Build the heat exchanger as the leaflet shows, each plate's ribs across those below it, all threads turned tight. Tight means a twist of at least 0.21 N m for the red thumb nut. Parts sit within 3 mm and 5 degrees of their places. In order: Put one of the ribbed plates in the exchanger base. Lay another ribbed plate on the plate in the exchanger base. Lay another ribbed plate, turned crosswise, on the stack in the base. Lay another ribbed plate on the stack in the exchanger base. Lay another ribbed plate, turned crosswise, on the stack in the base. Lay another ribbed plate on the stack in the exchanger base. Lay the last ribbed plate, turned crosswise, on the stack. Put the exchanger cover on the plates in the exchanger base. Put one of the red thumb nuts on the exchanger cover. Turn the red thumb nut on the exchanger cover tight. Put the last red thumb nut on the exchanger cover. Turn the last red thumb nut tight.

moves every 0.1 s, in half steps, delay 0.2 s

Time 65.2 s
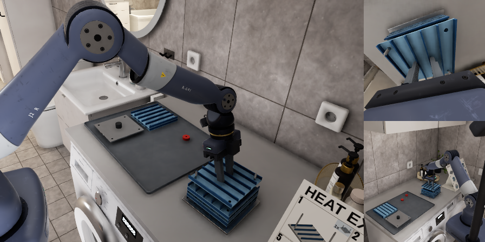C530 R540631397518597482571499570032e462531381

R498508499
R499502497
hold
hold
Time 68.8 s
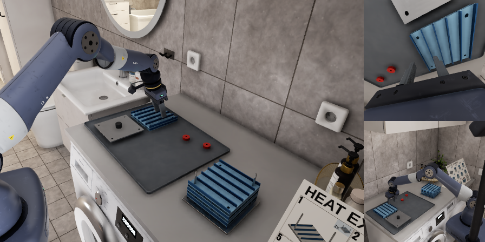C530 R486639503521597514444500583048e437548426

R485500529500498500500
hold
R498498499
hold
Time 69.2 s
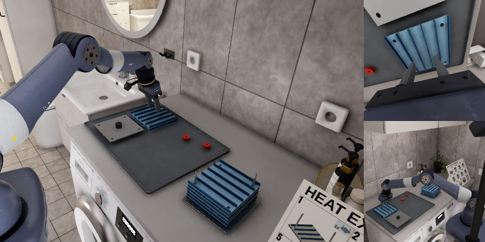C530 R480640515520597516437500578048e434557432

hold
hold
hold
R501496496
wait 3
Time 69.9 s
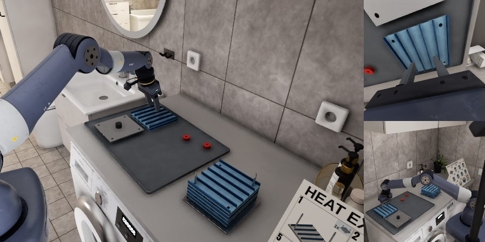C530 R480640515520597516437500578048e434558432

R497510497
R497524497
R497530497
R497528495
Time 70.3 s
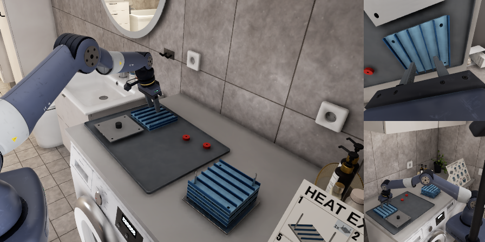C530 R480642515520597516437500578048e434558433

R499522496
R499516497
R499508497
hold
